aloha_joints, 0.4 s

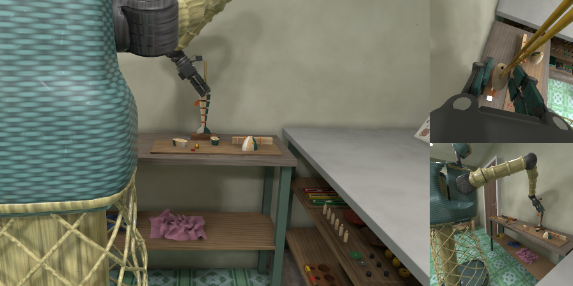R joints 115 29 38 85 90 83 -42, 855 -383 228, 0 -63 -78, -100 1 -1, 43. Torso joints 722. Base. Camera -826 -316 463, 96 -7 -28, -6 -100 3
[2.002, 0.506, 0.668, 1.476, 1.564, 1.452, -0.735, 0.38, 0.722, 0.000, 0.000, 0.000]

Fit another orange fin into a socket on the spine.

[2.044, 0.480, 0.687, 1.581, 1.548, 1.449, -0.715, 0.33, 0.722, 0.000, 0.000, -0.001]
